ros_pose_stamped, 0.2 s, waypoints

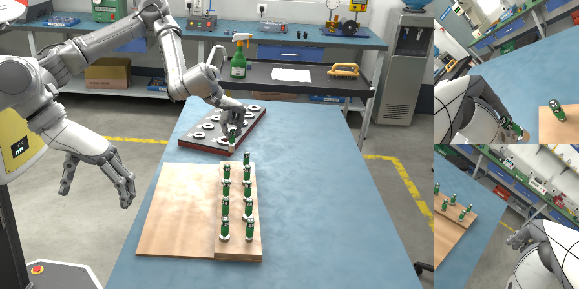R 495 -355 262, 0 0 -100, 100 0 0, 104, tips 9 -10 133, 25 112 135, 7 113 135, -11 113 131. L 684 246 113, 4 3 -100, -77 -63 -5, 5, tips 16 -34 134, 17 -62 136, 7 -48 70, -11 -45 61. Base. Camera 795 -954 694, -12 88 -46, 99 15 3
right_pose: {position: {x: 0.4948, y: -0.3546, z: 0.2616}, orientation: {x: -0.707, y: -0.707, z: 0.000, w: 0.002}}
right_gripper: {position: 0.1037}
right_thumb: {thumb_x: 0.0088, thumb_y: -0.0100, thumb_z: 0.1331}
right_index: {index_x: 0.0249, index_y: 0.1123, index_z: 0.1349}
right_middle: {middle_x: 0.0065, middle_y: 0.1127, middle_z: 0.1353}
right_ring: {ring_x: -0.0114, ring_y: 0.1131, ring_z: 0.1313}
left_pose: {position: {x: 0.6845, y: 0.2457, z: 0.1126}, orientation: {x: -0.903, y: 0.428, z: -0.010, w: 0.021}}
left_gripper: {position: 0.0050}
left_thumb: {thumb_x: 0.0158, thumb_y: -0.0335, thumb_z: 0.1338}
left_index: {index_x: 0.0171, index_y: -0.0616, index_z: 0.1356}
left_middle: {middle_x: 0.0068, middle_y: -0.0478, middle_z: 0.0696}
left_ring: {ring_x: -0.0106, ring_y: -0.0451, ring_z: 0.0611}
base: {forward: 0.0000, left: 0.0000, turn_left: 0.000}

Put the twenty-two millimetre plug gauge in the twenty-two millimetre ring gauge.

right_pose: {position: {x: 0.4946, y: -0.3549, z: 0.2615}, orientation: {x: -0.707, y: -0.707, z: 0.001, w: 0.002}}
left_pose: {position: {x: 0.6895, y: 0.3029, z: 0.1179}, orientation: {x: -0.903, y: 0.428, z: -0.010, w: 0.023}}
left_gripper: {position: 0.0000}
left_thumb: {thumb_x: 0.0176, thumb_y: -0.0524, thumb_z: 0.1272}
left_index: {index_x: 0.0206, index_y: -0.0435, index_z: 0.1278}
left_middle: {middle_x: 0.0068, middle_y: -0.0488, middle_z: 0.0681}
left_ring: {ring_x: -0.0106, ring_y: -0.0461, ring_z: 0.0606}
base: {forward: 0.0000, left: 0.0001, turn_left: 0.000}
